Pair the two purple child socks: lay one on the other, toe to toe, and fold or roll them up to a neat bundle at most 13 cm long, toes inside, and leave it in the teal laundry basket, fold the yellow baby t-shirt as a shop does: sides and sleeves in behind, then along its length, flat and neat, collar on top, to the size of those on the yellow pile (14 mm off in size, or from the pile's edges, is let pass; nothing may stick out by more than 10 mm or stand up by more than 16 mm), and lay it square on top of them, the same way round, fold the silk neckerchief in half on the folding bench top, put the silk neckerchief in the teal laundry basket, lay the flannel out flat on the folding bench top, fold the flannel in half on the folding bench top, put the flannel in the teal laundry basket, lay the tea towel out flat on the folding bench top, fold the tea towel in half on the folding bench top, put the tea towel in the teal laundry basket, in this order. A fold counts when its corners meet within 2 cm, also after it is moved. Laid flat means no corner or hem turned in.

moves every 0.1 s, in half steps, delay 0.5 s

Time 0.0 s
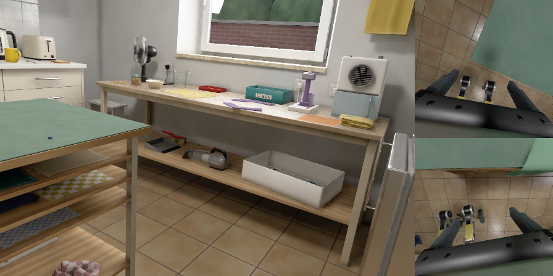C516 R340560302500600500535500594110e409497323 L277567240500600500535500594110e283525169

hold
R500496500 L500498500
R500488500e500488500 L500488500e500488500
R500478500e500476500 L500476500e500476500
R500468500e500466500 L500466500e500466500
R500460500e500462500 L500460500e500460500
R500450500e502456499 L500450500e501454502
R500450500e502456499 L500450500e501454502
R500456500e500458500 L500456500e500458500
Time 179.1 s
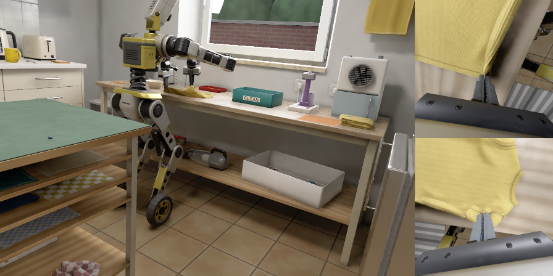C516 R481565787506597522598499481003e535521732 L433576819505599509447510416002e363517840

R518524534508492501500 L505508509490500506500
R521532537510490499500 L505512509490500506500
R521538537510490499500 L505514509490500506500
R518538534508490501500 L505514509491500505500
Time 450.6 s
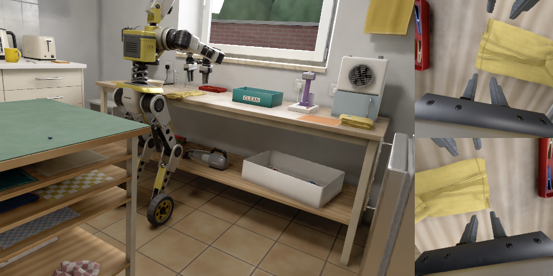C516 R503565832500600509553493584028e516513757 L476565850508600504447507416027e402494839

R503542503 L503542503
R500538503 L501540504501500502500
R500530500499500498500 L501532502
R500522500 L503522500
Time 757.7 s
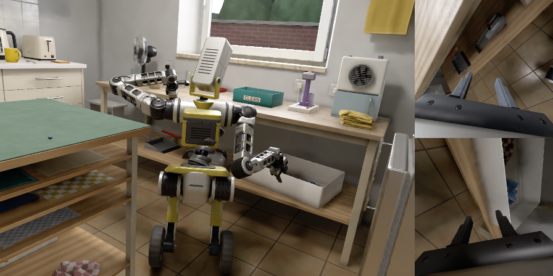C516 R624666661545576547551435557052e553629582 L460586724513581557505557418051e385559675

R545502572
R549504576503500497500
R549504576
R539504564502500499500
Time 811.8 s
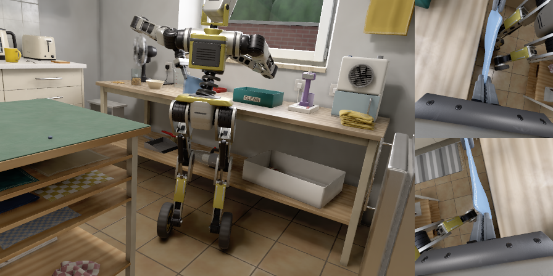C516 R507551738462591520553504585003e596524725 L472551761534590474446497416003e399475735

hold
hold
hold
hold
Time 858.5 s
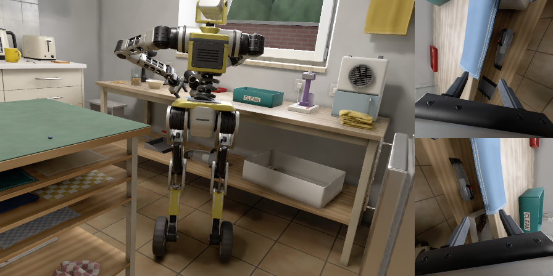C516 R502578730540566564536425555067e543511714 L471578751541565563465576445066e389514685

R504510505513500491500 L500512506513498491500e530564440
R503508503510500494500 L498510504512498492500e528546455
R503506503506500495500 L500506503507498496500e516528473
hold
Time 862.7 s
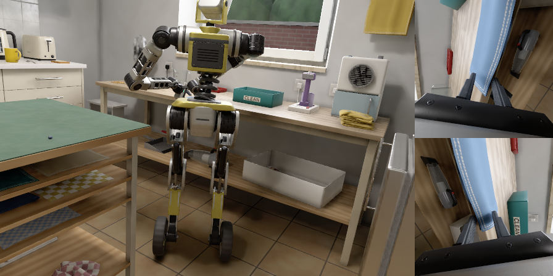C516 R511583744547550573527413542026e543512713 L478582765546550573473586457026e407550669

hold
hold
R500500500500500500495 L500500500500500500493
L500500500500500500493
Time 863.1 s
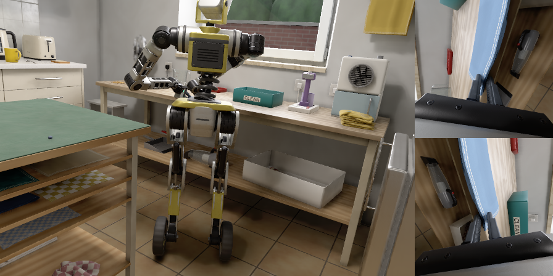C516 R511583744547550573527413542013e543512713 L478582765546550573473586457013e407550669

L500502500500500500500
hold
hold
hold
hold
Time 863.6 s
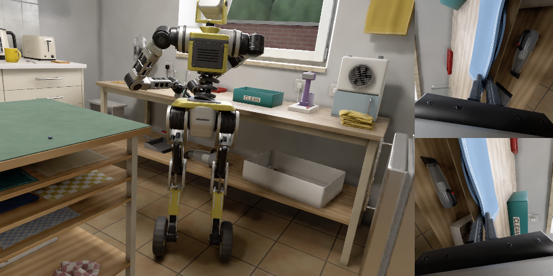C516 R511582744547550573527413542007e543512713 L478582765546550573473587458006e407550669

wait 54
R498494501497500503500 L500496500497500503500
R500486503495500504500 L501488502494500502500
R500478503493500504500 L503480503493500504500
R503474503491500505500 L503472503491500505500
R503470503488500508500 L503468503488500508500
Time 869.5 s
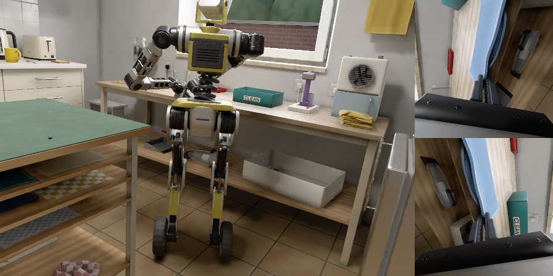C516 R511582744547550573527413542007e543512713 L478582765546550573473587458006e408550669

R504468505488500508500 L501468502487500509500
R503468503487498509500 L500468500487500509500
R503468503485496510500 L500466497485498510500
R505464503482494510500e541460508 L500464494483494511500e506480535
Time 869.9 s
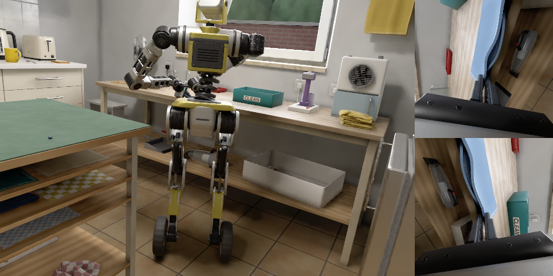C516 R511579744545554571529416546007e546509715 L478579766545554571471584454006e407548672

R507464502481492511500e546458505 L502462490481490511500e511482538
R508462501481488511500 L501464486478486511500e517484538
R510464499478486511500 L501464483478486511500
R509466498478486511500 L499466480478486511500
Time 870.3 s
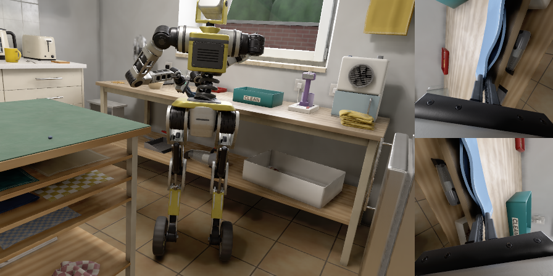C516 R512572745541564566534423554007e554502717 L478572766541563565466577446006e407545678

R507470496479486510500 L500470479478486511500
R509474492478484508500 L501474473478484508500
R511476488477484507500 L504476468478482508500
R512478487477482507500 L506478464478482508500e520480533
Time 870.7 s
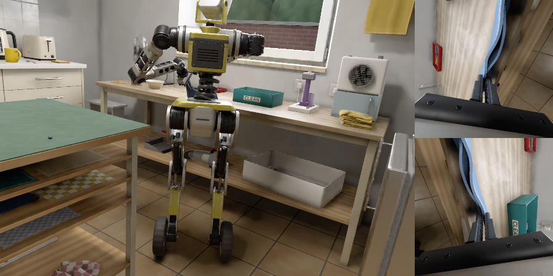C516 R513564745530575558535434567007e565494717 L479564763530576558465565433006e410541686

R513480484478482508500 L505478462478482508500e511470535
R513484484480482507500 L503482461477482507500e509468532
R511486485478482505500 L506486461478482505500e510470528
R511488485477480504500 L506490458477480504500e511472525
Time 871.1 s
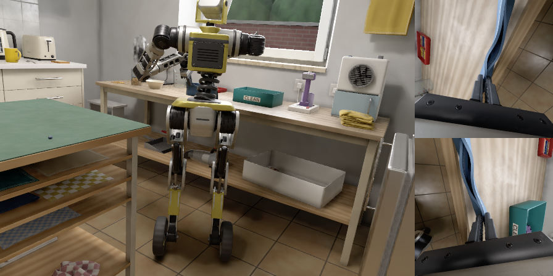C516 R515558744518586548531449580007e575489715 L479558758519586548470551420006e416538693

R511490485476478502500 L507490455474478504500e512474524
R511492485476478502500 L508492454474478504500e512476521
R511492485476480502500 L509492458476480502500e511480517
R508496488480484501500 L507494468480484501500e508484512
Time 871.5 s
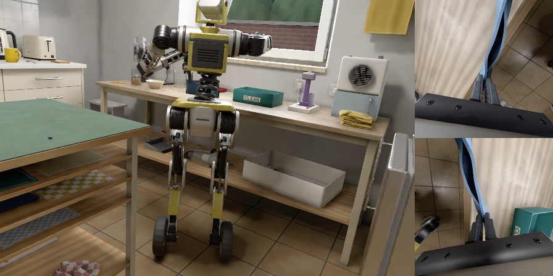C516 R518553740507594533520466592007e584487713 L480553748507594533480534408006e418532700

R505498493487490500500 L503498479487488500500e505488509
R502498496494494500500 L501500489
L502500496497498500500
L500498500
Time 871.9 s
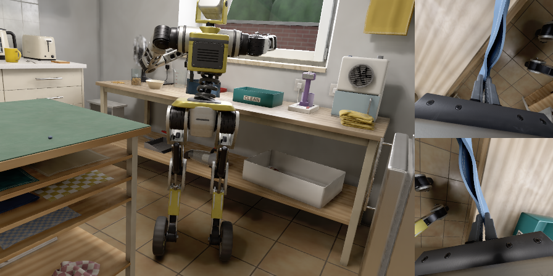C516 R520551737501598518507482598007e589486710 L482552740501598519493519402006e421527704

hold
hold
hold
hold
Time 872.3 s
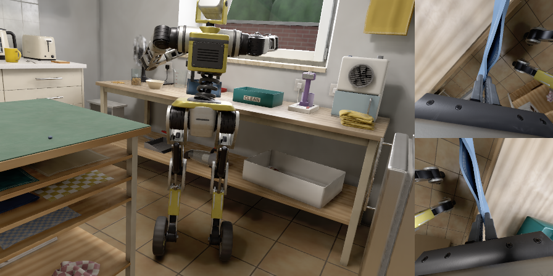C516 R521551736500599510500490599007e590486710 L482551736500599511500511401006e421526705

hold
hold
hold
B503500494
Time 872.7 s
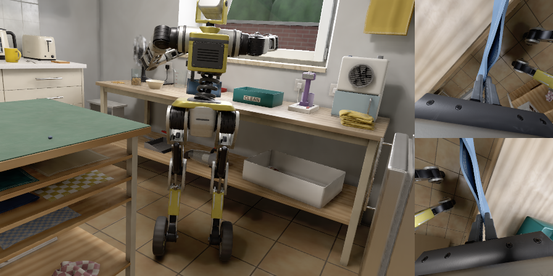C516 R521551736500599511500489599007e590486710 L482551736500599510500510401006e421526705

B508500482
R503502500 B514500467
L504502502 B519499454
B523499444
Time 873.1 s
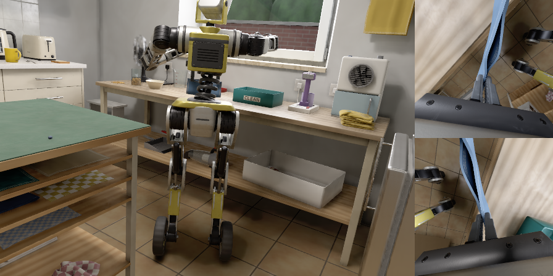C516 R521551736500599511500489599007e590486710 L482551736500599510500510401006e421526705

B527498436
L500500500500502500500 B530498429
B531498426
R503500500 B530498425
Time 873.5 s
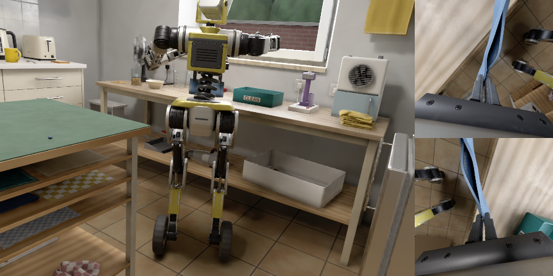C516 R528551738501599511506489599007e597486707 L489551741501599510494510401006e429526717

B529498428
B527498433
B524498441
B520499452
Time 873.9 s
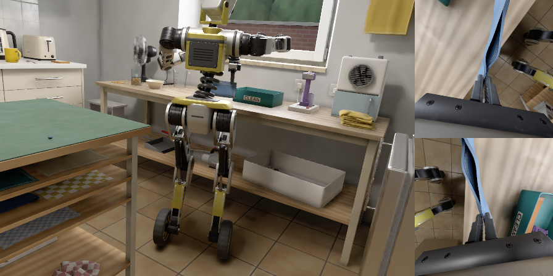C516 R551551743503599510526489596007e612486699 L513551753503599510473510404006e449526743

R497500500 B515500464
B510500477
B504500490
R498498501 L497498500
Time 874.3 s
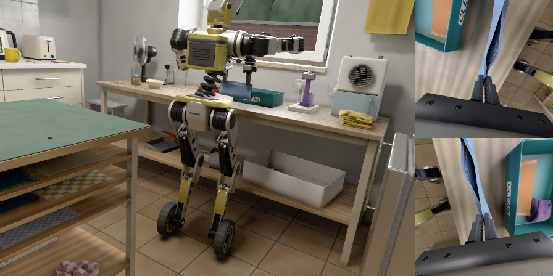C516 R575551743505599509546490588007e625486687 L540551761505599509454510412006e475526763

R497498500
hold
hold
hold
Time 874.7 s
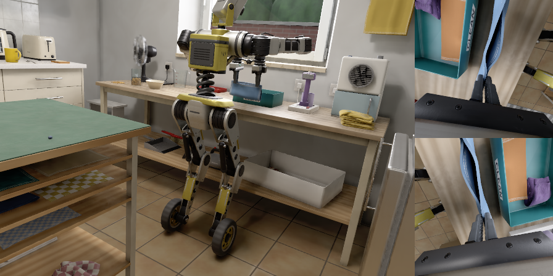C516 R585551741506599509554490584007e629486682 L553551762505599509445510417006e485526770

hold
hold
hold
hold
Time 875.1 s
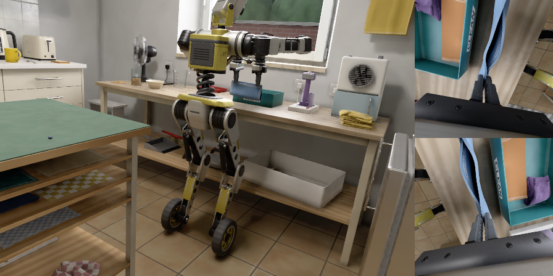C516 R585551741506599509554489584007e628486682 L552551762506599509446510417006e484526770

hold
hold
hold
hold
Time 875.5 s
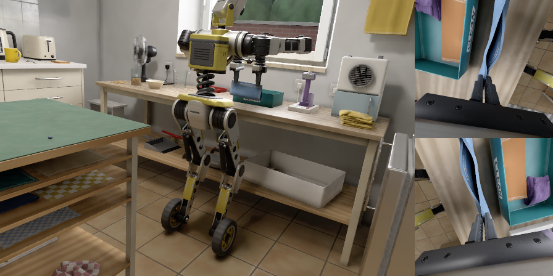C516 R585551741506599509554489584007e629486682 L552551762506599509446510417006e484526770

hold
R504484507507500496500 L505484506507500496500e498482510
R509466513513500491500 L509466513513500491500e493462519
R512454521518500487500 L511454519518500487500e494452521
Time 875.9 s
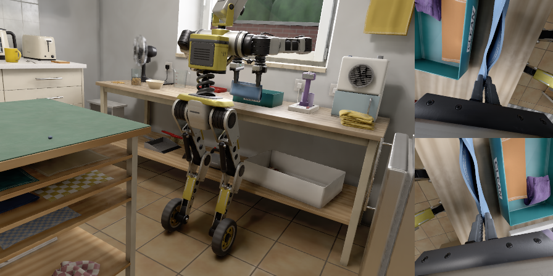C516 R585551741506599509554489584007e629486682 L552551762506599509446510417006e484526770

R515452524519500489500 L515454524518500487500e496452520
R517460530518500490500 L520462527515500490500e503462513
R519470531512500492500 L520472530512500492500
R523484536 L521484534
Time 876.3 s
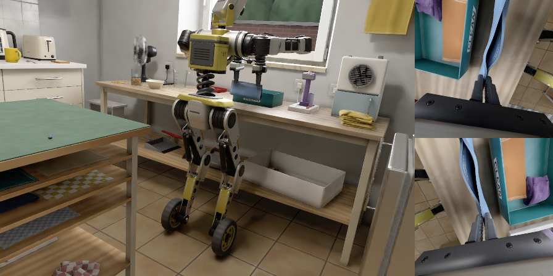C516 R586547742509599514553484583007e629484682 L553547764509599514446516417006e484522772

R525496539500500500500 L525496539500500500500
R526504540497500503500 L528502542497500503500
R526504540495500504500 L528504542494500502500
R523504536493500504500 L521504534494500502500
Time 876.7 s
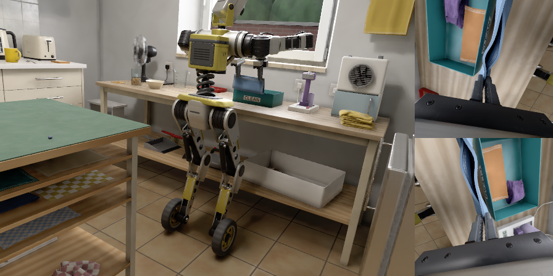C516 R589540747516596525552471580007e628480681 L557540768516596524448528420006e484514775

R516508525493500504500 L516506525494500502500
R509514513493500504500 L509514513494500505500
R502522506492500506500 L502524506492500506500
R501536502491500508500 L501536502488500508500
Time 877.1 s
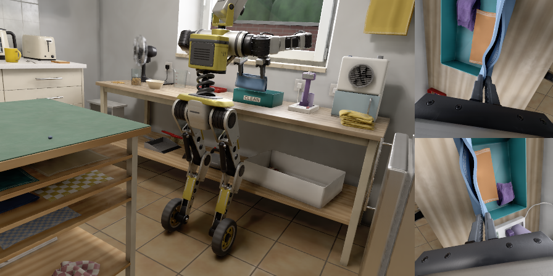C516 R594539756515596524552472581007e627481684 L562539777515596524447528420006e488512774

R501546502488500508500 L501546502487500509500
R501550502487500509500 L501550502488500508500
R500552500487500509500e487522519 L500552500488500508500
R500548500488500508500 L500548500488500508500
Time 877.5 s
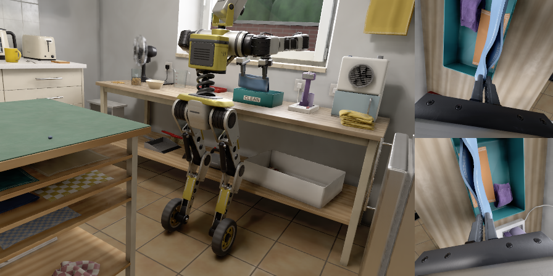C516 R597541760512598518553478582007e625484687 L565541781512598519447522418006e490511774

R503540503490500506500 L501540502488500508500
R506532508490500506500 L505532509490500506500
R510524515491500505500 L510526515491500505500
R514520522491500505500 L514520522491500505500
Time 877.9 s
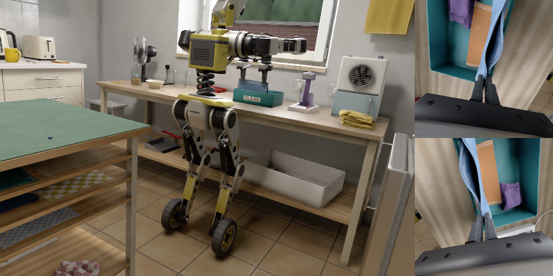C516 R598551761506599509554489583007e623489690 L565551782506599509446511417006e492515772

R515518527494500505500 L516518525494500505500
R515516524495500504500 L515514524495500504500
R511510517496500501500 L511508517497500503500
R505504509 L506502508
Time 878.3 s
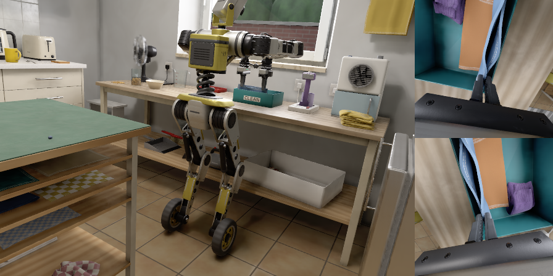C516 R599560763500600500554500584007e620494694 L566560784500600500445500416006e496516771

hold
L500500500
hold
hold
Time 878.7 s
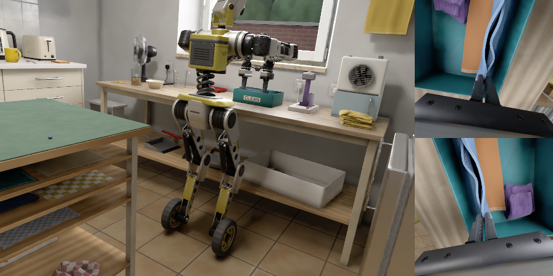C516 R602563767497600496554505584007e614497699 L569563788497600496445495416006e503514769

hold
R505506506498500501500 L502508506498500501500
R508514512 L508514512496500501500
R509522513497500503500 L511520517496500501500
R511522517497500503500 L511522517497500503500
R511524517 L511524517
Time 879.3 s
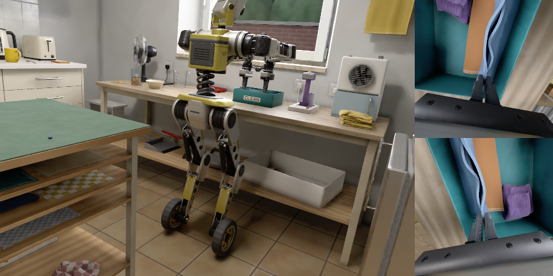C516 R602563768498600496554505584007e614497700 L570563789497600496445495416006e503514768

R510524515498500501500 L511522517
R510522515 L509522513
R506522513 L508522512
R506520513502500499500 L506522510
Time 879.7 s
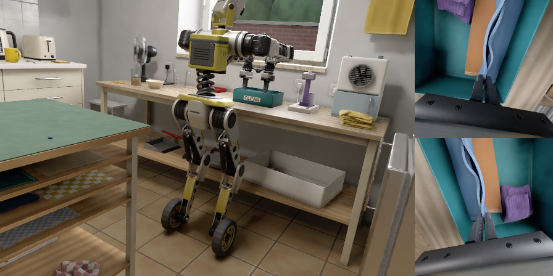C516 R604567771496600494554508584007e609500703 L572567792496600493446492417006e508513766

R506520510503500497500 L506518510502500499500
R505516506 L505514509
R504510505 L504510505502500499500
R503506503 L501506502
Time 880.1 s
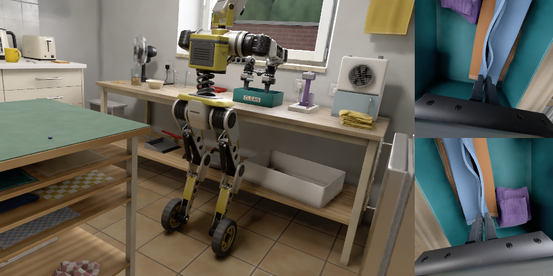C516 R606571773495600493554509584007e601504707 L574571794495600493445492417006e514512763

L498506501
L498504501
hold
hold
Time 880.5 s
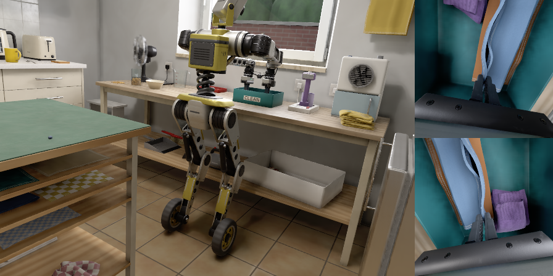C516 R607575775496600494554507584007e597506709 L575575796496600494445493417006e517512761

R500498500502500499500 L500502500502500499500
R498496501503500497500 L499500498503500497496
R498498501505500496500 L499500498504498499497
R498498501503500497510 L500500500503498497512
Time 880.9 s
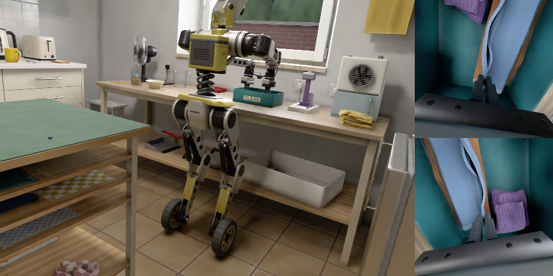C516 R607575776496600494554507584007e596506709 L575575796496600494445493417006e517512761

R500498500504500499500 L501500502503500497500
R501498502504500499508 L500498500503500497507
R501498502503500497500 L500498500503500497500
R501498502505500496500 L500498503503500497500
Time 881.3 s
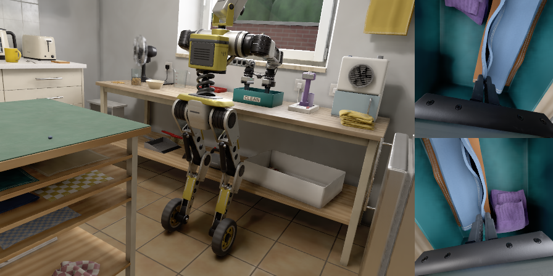C516 R607575776498600496554504584007e600505708 L575575796498600496446496416005e514513762

R503496503506500498500 L503496503506500498500
R505492506507500496503 L504492505507500496503
R505488509506500495500 L505490509507500496500
R506486510506500495500 L505486512506500495500
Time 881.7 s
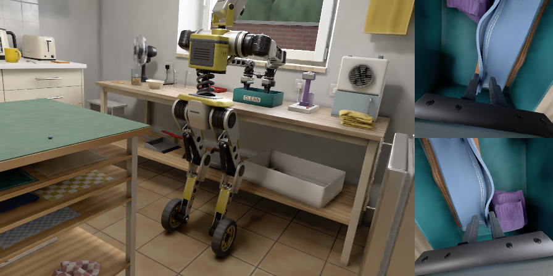C516 R607575776499600499554502584024e603505706 L575575796500600499446499416024e512514763

R506484510507500496500 L508484509506500495500
R506482508506500498503e510482494 L506482508506500495503
R503482503503500497500 L504480505
R500482500503500497500 L500480503503500500500
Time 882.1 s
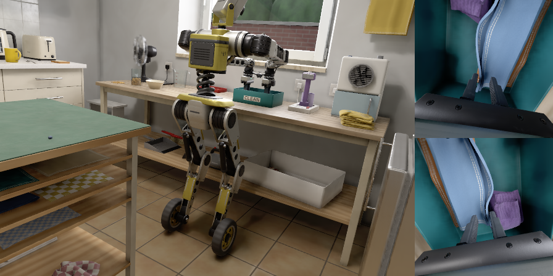C516 R608573777502600503554496584027e606503705 L576573798502600503446504416027e510515765

R498478501 L500478500503500500500
R500476500502500499505 L502478499502500499505
R500476500 L500476500
R499474498500500500508 L500474497500500500508
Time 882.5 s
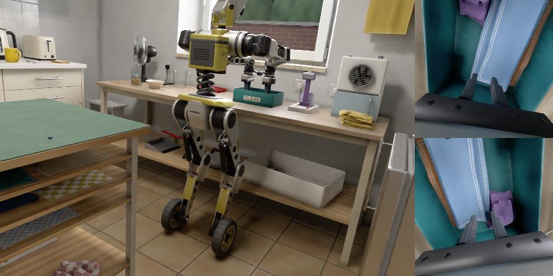C516 R609569779505600507554491584030e608500704 L577569799505600507446509416030e508514766

R493470495498500501500 L499468493
R489466491497500503511 L495464488498500501511
R486462486495500504500 L492462481494500502500
R483460483495500504506 L489462475494500502506
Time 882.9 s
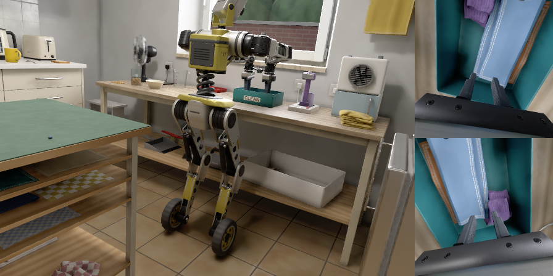C516 R609564779506599509554489584035e610498703 L577565799506599508446510416035e507512767

R484468482 L492468478495500504500
R487478485496500501500 L494478484
R494490492 L497490490
L497498497498500501500
